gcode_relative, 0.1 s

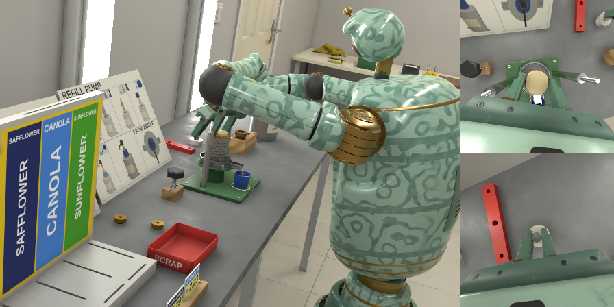R 749 -243 43, 46 1 -89, 1 -100 0, 17. L 533 22 163, 36 -7 -93, -20 -98 0, 46. Base. Camera -173 1468 639, 40 -86 -32, -88 -46 15

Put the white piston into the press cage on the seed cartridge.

T1 G91 G1 X0.0 Y0.0 Z0.0 A0.0 B0.0 C0.0 S9.1
T2 G91 G1 X0.0 Y0.0 Z0.0 A0.0 B0.0 C0.0 S58.4
